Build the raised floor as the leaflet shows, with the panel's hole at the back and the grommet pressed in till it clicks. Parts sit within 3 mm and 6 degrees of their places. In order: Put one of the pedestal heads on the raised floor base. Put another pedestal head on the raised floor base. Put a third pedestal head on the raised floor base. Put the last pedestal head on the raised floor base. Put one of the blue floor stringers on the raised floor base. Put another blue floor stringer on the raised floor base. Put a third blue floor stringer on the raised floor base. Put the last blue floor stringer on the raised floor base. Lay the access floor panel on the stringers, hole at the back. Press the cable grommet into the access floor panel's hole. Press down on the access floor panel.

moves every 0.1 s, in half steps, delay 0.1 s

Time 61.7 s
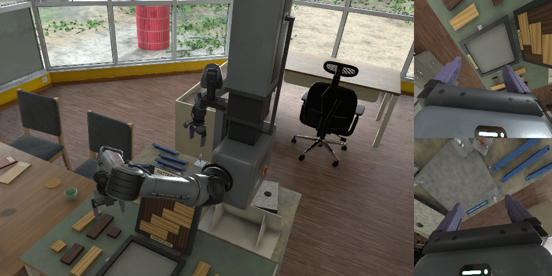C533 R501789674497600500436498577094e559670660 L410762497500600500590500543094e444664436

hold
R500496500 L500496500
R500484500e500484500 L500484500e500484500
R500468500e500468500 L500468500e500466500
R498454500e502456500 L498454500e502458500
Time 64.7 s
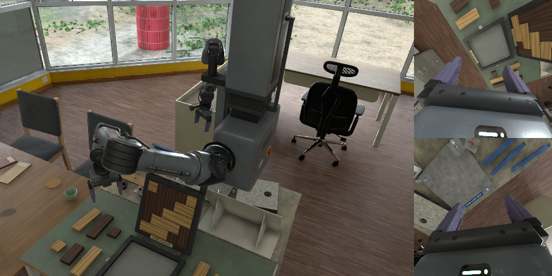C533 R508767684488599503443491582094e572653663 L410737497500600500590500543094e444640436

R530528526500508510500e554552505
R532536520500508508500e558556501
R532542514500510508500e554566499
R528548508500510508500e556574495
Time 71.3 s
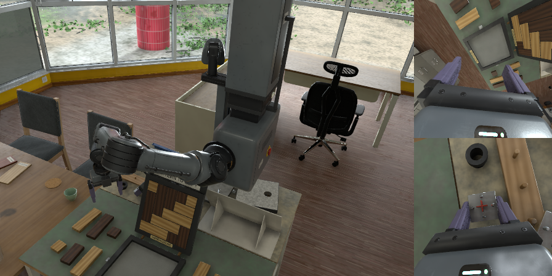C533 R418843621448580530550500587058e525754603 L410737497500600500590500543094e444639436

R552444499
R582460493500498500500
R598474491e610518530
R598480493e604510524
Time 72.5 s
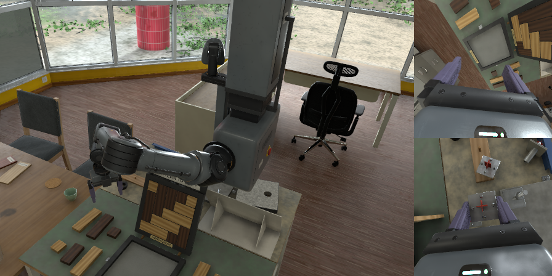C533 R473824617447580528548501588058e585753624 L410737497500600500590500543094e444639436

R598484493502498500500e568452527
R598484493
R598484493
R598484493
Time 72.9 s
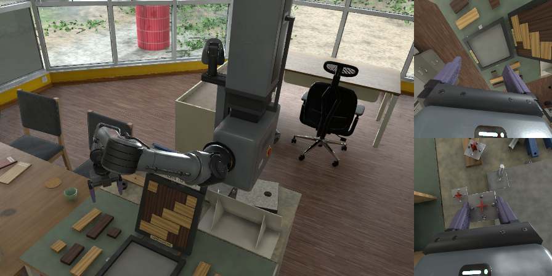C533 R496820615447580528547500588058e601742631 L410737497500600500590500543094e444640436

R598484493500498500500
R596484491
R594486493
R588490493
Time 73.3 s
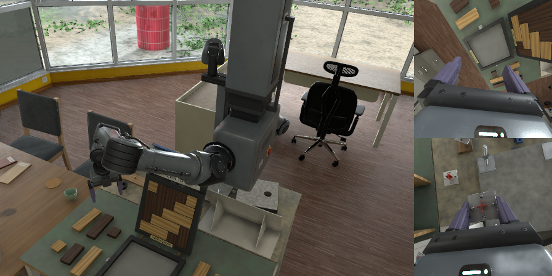C533 R518817613447580527546500589058e612728636 L410737497500600500590500543094e444639436

R566498495
R544506497
R520508498
R506504500
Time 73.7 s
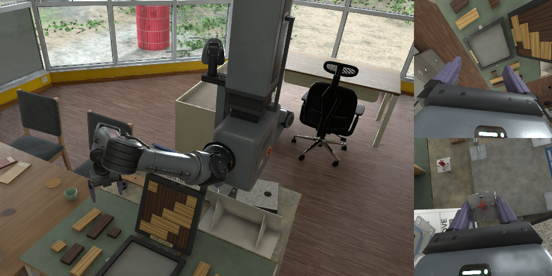C533 R532816612447580527546500589058e616720638 L410737497500600500590500543094e444639436

hold
hold
R500500498
R500504496
R500508498
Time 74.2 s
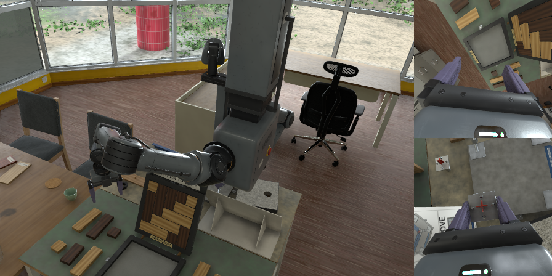C533 R534817612447580528546500589058e616720638 L410737497500600500590500543094e444639436

R498510498
R498510500
R500510500
R502510500
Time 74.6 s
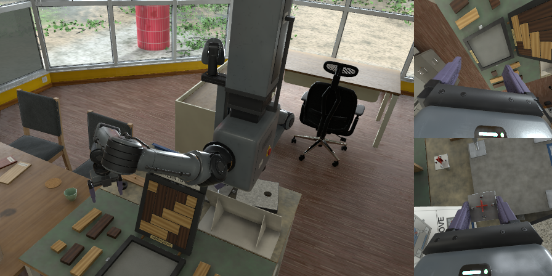C533 R534819612447580528546500589058e616722637 L410737497500600500590500543094e444639436

R502510500
R500508500
R500508500
R500510500
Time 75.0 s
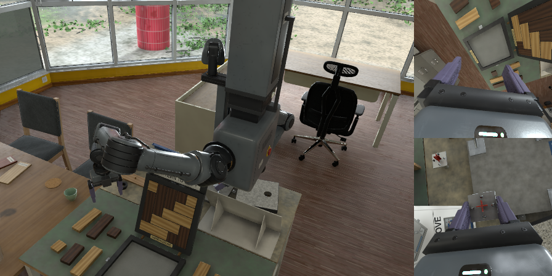C533 R534821612447580528546500589058e616723636 L410737497500600500590500543094e444639436

R500510500
R500510500
R500510500
R500510500
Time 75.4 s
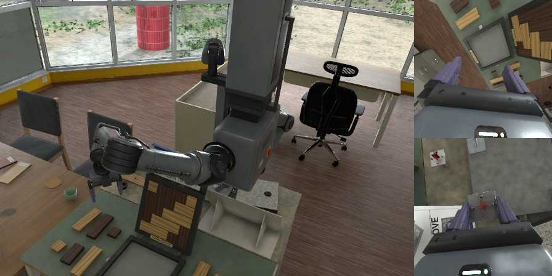C533 R534823612447580528546500589058e616724635 L410737497500600500590500543094e444639436

R500510500
R500510500
R502510500
R502508500
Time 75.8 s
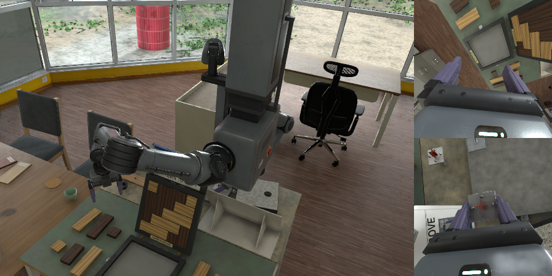C533 R534826612447580528546500589058e616726634 L410737497500600500590500543094e444639436

R500500500
hold
hold
hold
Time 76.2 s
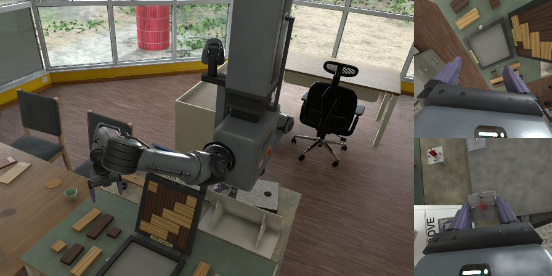C533 R534826612447580527546500589058e616726634 L410737497500600500590500543094e444639436

hold
hold
R500500500500500500514
hold
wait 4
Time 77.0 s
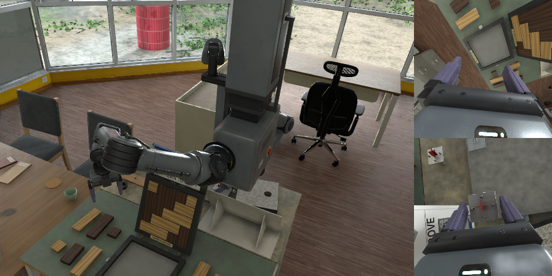C533 R534826612447580527546500589072e616726634 L410737497500600500590500543094e444639436

R500486500500496500500
R500452498500486500500
R496428498500478500500
R482432496500470500500
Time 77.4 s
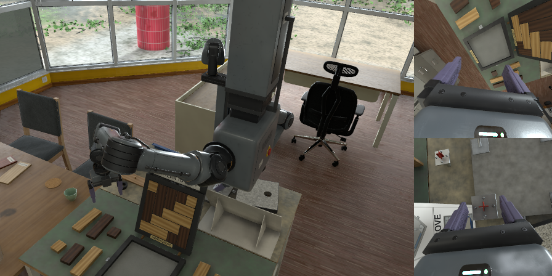C533 R534819611445580524540500592072e616721638 L410737497500600500590500543094e444639436

R466452493500466500500
R456476493500464500500
R450496491500464500500
R444508491500464500500
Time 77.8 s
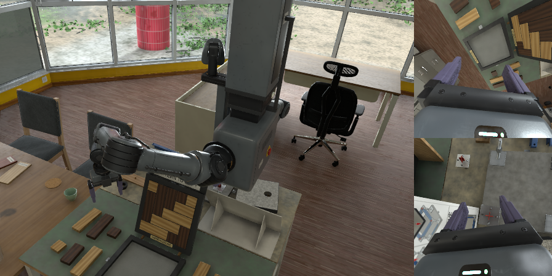C533 R527811610441580511518500598072e611710648 L410737497500600500590500543094e444639436

R442516489498462500500
R442520491498464500500
R442522491500464498500
R442522489500464498500
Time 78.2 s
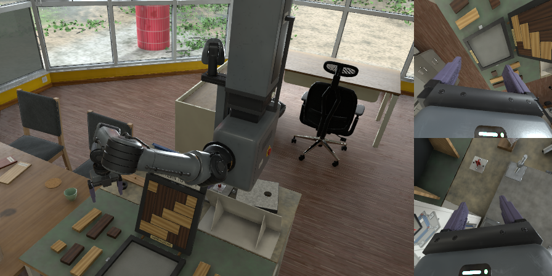C533 R514814608440580494490500600072e606713650 L410737497500600500590500543094e444639436

R442522491500464500500
R444524491498464500500
R444522491498464498500
R444522491500464498500
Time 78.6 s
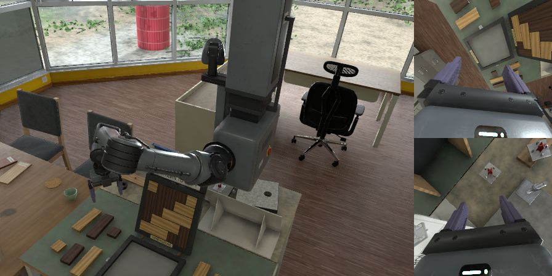C533 R500820605446580476460500591072e598722650 L410737497500600500590500543094e444639436

R444522491500464500500
R444522491500464500500
R444522493500464500500
R444524491500464498500
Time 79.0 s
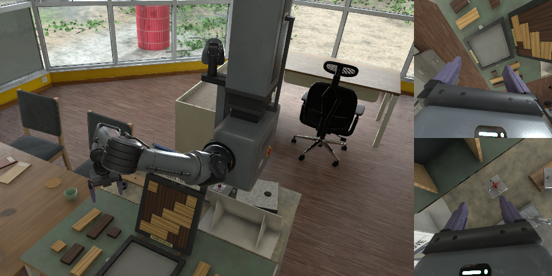C533 R487825603454580462436500577072e585732648 L410737497500600500590500543094e444639436

R446524491500464498500
R446522493500464500500
R452520495500468500500
R460516495500474498500
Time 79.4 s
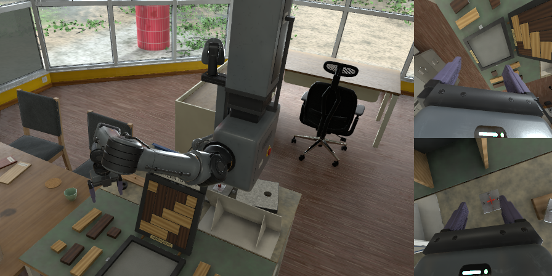C533 R475830602467580451417500556072e566739646 L410737497500600500590500543094e444639436

R474510498502482498500
R488504500
hold
R502500500500500500500
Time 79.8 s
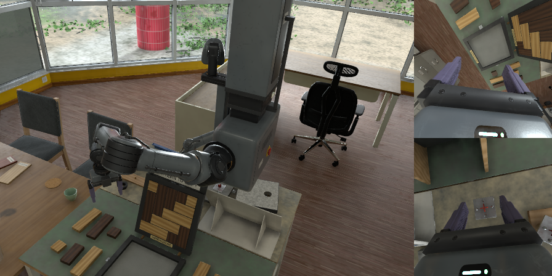C533 R470832601473581448411500546072e554740644 L410737497500600500590500543094e444639436

hold
R500510500
R502536498
R502552498e480512486
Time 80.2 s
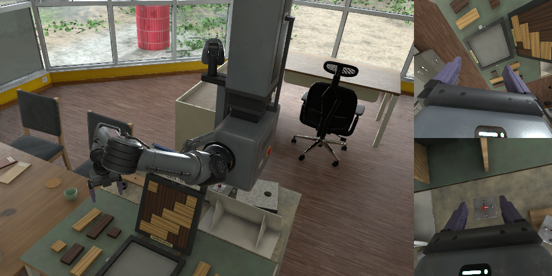C533 R470834601473581448411500546072e554740644 L410737497500600500590500543094e444639436

R500552498e476506490
R500540502500500502500e478502492
R500520500e488500496
hold
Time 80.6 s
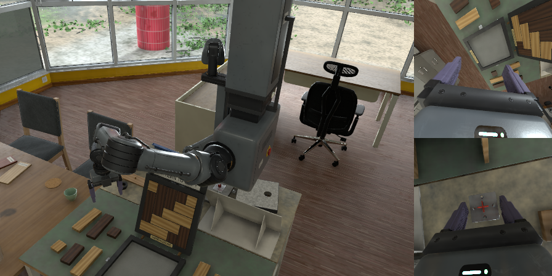C533 R471844601473581447411500546072e549742641 L410737497500600500590500543094e444639436

hold
R500500500500500500460
R500500500500500500460
R500500500500500500460
R500500500500500500460
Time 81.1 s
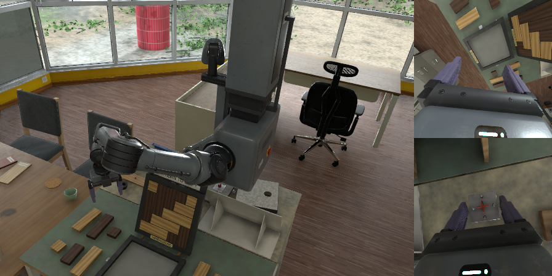C533 R471844601472581448411500546065e549742641 L410737497500600500590500543094e444639436

R500500500500500500490
R500500500500500500490
R500500500500500500490
hold
R500486500
R500454500e512474530
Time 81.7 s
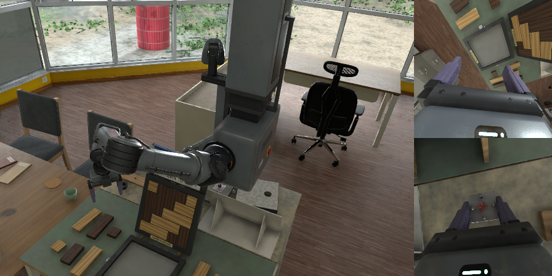C533 R471844601472580447411500546057e549742641 L410737497500600500590500543094e444639436

R500432502e517462540
R500432504
R500450500
R498476500
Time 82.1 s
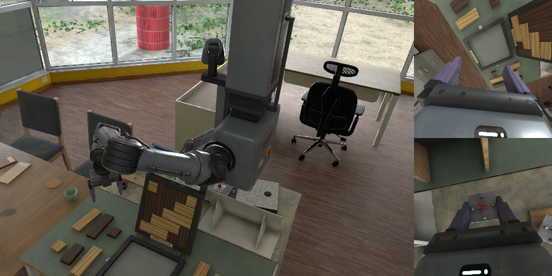C533 R471830601472581448411500546057e553736647 L410737497500600500590500543094e444639436

hold
hold
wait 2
B499497502
B496492508
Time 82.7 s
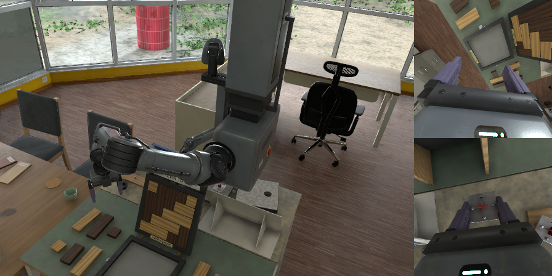C533 R471829601472581448411500546057e553734648 L410737497500600500590500543094e444639436

B491485514
B488479520
B485472526
B482466532
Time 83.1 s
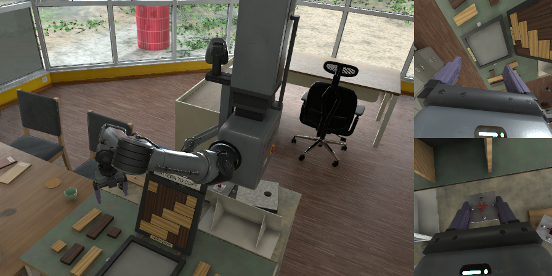C533 R473829602475581446409500543057e554735653 L417737495500600500588500547094e453639436

B479460537
B477456542
B475451546
B473447549
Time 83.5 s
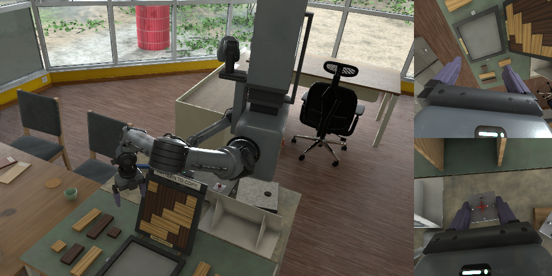C533 R480829604480581444406500534057e555735664 L433737492500600500583500555094e480639438

B471444552
B470441555
B470439557
R500498502 B469438558
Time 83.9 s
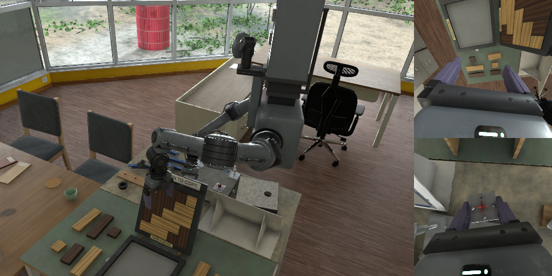C533 R491829610490580441401500516057e555735681 L465737492500600500572500569094e517639445

B469438558
B469439557
B470440556
B471442555
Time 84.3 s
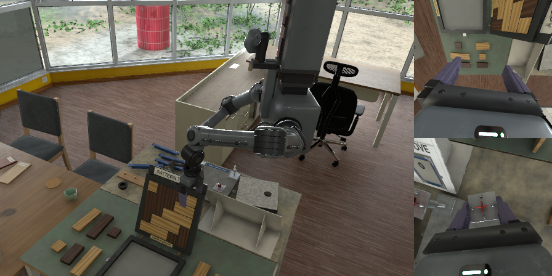C533 R500829617500581441400500500057e551735700 L493737497500600500560500580094e556640461

B472444552
B473448549
B475452545
B478456541
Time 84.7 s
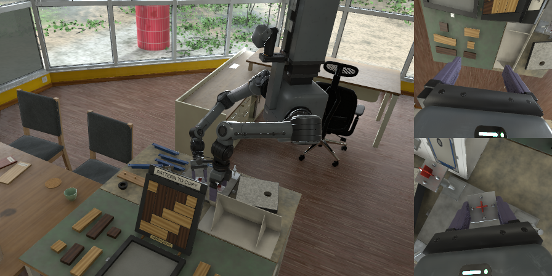C533 R508829626510581441401500484057e544734715 L521737506500600500546500589094e588639480

B480462536
B483468531
B486474525
B489480519
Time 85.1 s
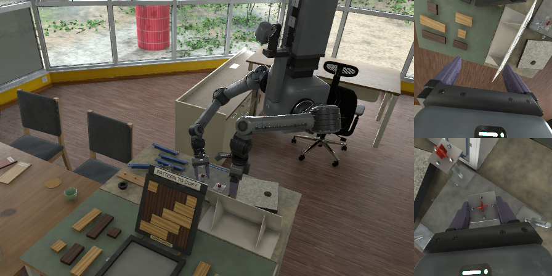C533 R513829634517581443404500471057e538734726 L542737517500600500534500594094e609639497

B492486513
B496493507
hold
hold
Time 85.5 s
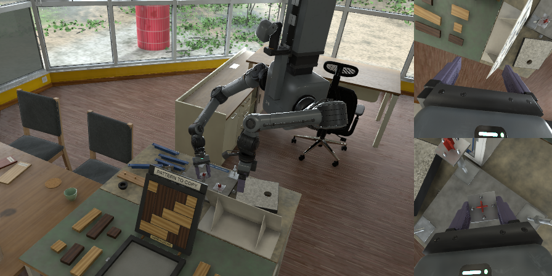C533 R514829637520581444406500467057e535734730 L549737521500600500530500595094e616639505

hold
hold
hold
hold
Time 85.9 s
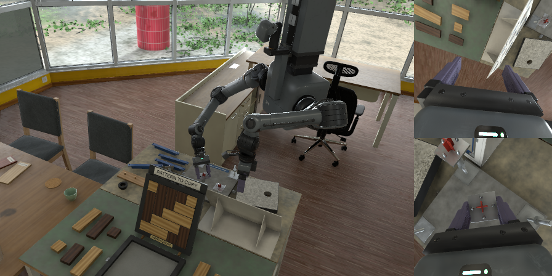C533 R514829636520581444406500467057e535734729 L549737521500600500530500595094e616639504

R524492514500512500500
R550484529500524500500
R567482539500530500500
R567478537500532500500
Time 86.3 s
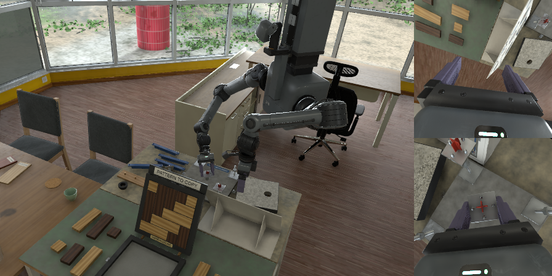C533 R519827640514581443403500475057e540734737 L549737521500600500530500595094e616639504

R569478537500534500500
R571478541498534500500
R571478541498534500500
R569480541500534500500
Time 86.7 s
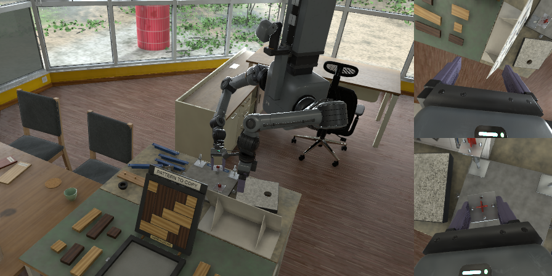C533 R535822648499581441400500501057e552728753 L549737521500600500530500595094e616639504

R569480539500532500500
R571480539500532500500
R571480541500534500500
R567484539498532500500
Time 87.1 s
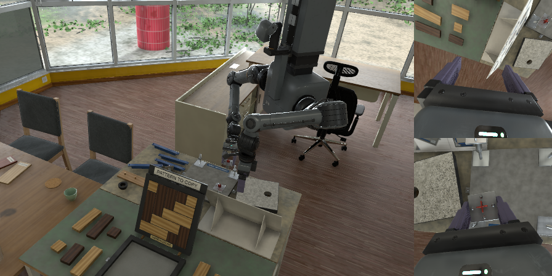C533 R551818658485581443404500527057e562721763 L549737521500600500530500595094e616639504

R552494531500526500500
R534504521500518502500
R518506510
R506502504500502500500
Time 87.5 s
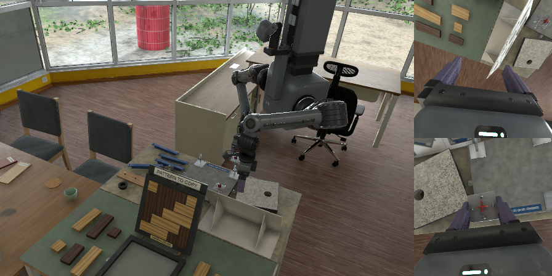C533 R562816665473581447411500545057e570719766 L549737521500600500530500595094e616639504

hold
hold
hold
hold
R500502498
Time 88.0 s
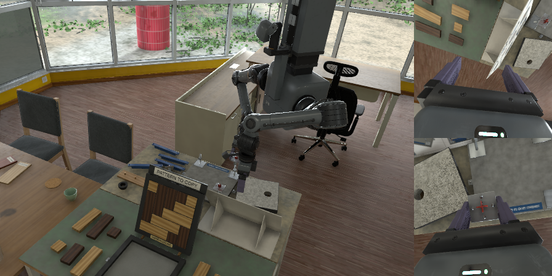C533 R563816665473581448411500546057e571720766 L549737521500600500530500595094e616639504

R500504498
R500508498
R500510500
R500510500
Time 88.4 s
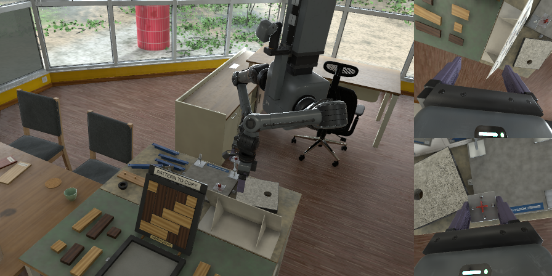C533 R563818665473581448411500546057e571721766 L549737521500600500530500595094e616639504

R500510500
R500510500
R500510500
R500510500
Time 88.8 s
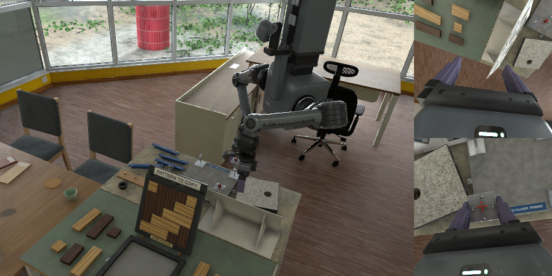C533 R563820665473581448411500546057e572722765 L549737521500600500530500595094e616639504

R500510500
R500510500
R500508500
R500508500
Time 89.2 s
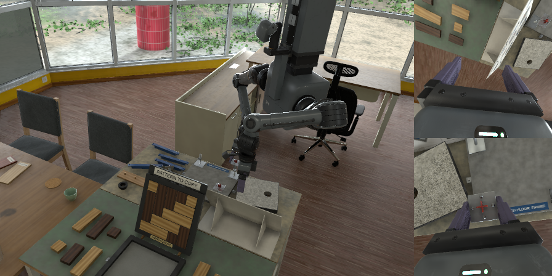C533 R563823665473581448411500546057e572723764 L549737521500600500530500595094e616639504

R500510500
R500510500
R500510500
R500510502
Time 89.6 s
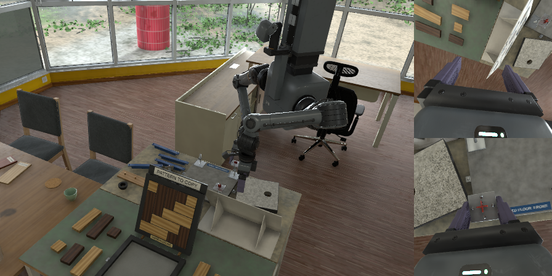C533 R563825665473581448411500546057e572725764 L549737521500600500530500595094e616639504

R500510500
R500508500
R500500500
hold
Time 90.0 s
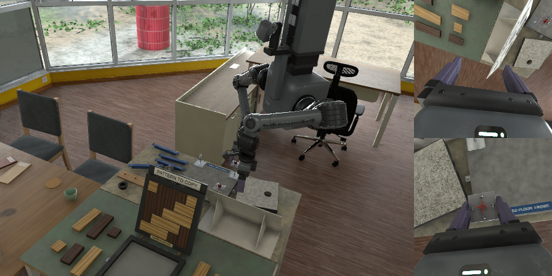C533 R563826665473581447411501546057e573725763 L549737521500600500530500595094e616639504

hold
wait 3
R500500498500500500515
hold
hold
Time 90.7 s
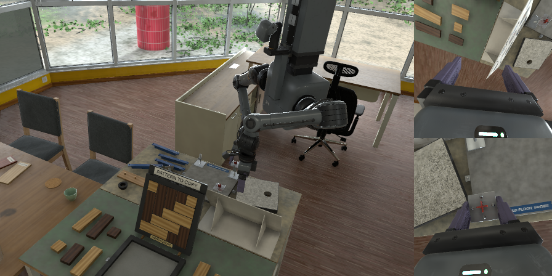C533 R563826665473581448411500546057e573725763 L549737521500600500530500595094e616639504

hold
hold
hold
R500492500
R500458500498496500500
